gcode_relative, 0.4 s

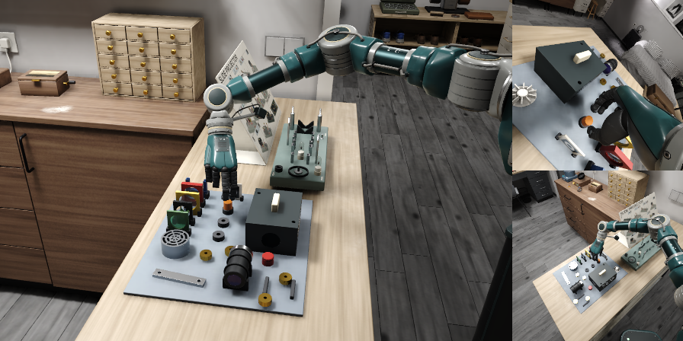R 413 -543 71, 1 0 -100, 49 87 0, 32, tips 15 24 124, 24 70 125, 7 70 125, -10 40 66, -21 39 60. Base. Camera 969 303 695, -53 -69 -49, -80 60 2

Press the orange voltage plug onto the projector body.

G91 G1 X-1.5 Y1.7 Z-16.5 A0.0 B0.0 C0.0 S31.5
